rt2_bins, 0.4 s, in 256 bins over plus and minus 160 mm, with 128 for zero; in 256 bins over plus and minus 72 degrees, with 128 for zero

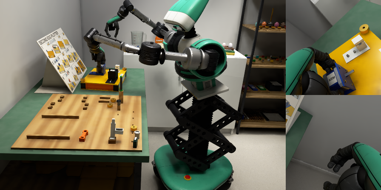R 482 -419 1053, 0 0 -100, 92 -39 0, 26, tips 15 26 124, 24 68 125, 7 67 125, -10 40 66, -22 39 59. L 587 -80 934, -1 1 -100, 31 95 0, 36, tips 15 -21 124, 24 -72 126, 6 -72 125, -10 -43 56, -22 -42 51. Base. Camera 684 1410 1378, -21 -90 -38, -98 21 3

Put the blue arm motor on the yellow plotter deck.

0 128 128 128 128 128 128 185 128 128 128 128 128 128 128 128 128 128 128 128 128 128 128 128 127 127 127 129 128 161 125 157 138 130 112 132 129 113 134 128 128 128 128 128 128 128 128 128
